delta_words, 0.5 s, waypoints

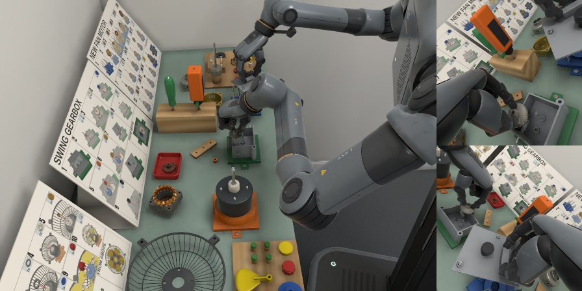R 53 769 1090, 2 100 -5, -93 0 -38, 11, tips 16 28 123, 26 69 125, 6 42 119, -14 43 57. L 0 832 913, -1 100 0, 86 1 -51, 2, tips 16 -33 124, 25 -58 125, 6 -44 71, -13 -41 63. Base. Camera 933, -4 70 71, 100 6 0

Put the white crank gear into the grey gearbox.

R right 1 near 1 tipaway 0 close 11t504523492i498478493m500500500r500500500 L right 24 down 14 away 20 cw 4 close 1t500499499i500501500m500500502r500500502 B500500500
